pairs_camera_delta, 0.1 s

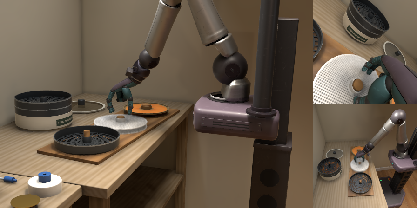R -139 24 1611, -2 97 23, -90 -11 41, 62, tips 15 8 125, 24 85 125, 6 86 126, -10 40 66, -21 39 59. Base. Camera 1344, 2 -97 -24

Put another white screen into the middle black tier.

position x=+0 y=+4 z=+1 rotation rx=+0.0 ry=+0.1 rz=+0.0 grip=-1 thumb thumb_x=+0 thumb_y=+0 thumb_z=+0 index index_x=+0 index_y=-1 index_z=+0 middle middle_x=+0 middle_y=-1 middle_z=+0 ring ring_x=+0 ring_y=+0 ring_z=+0 little little_x=+0 little_y=+0 little_z=+0 | base forward=+0 left=+0 turn_left=+0.0
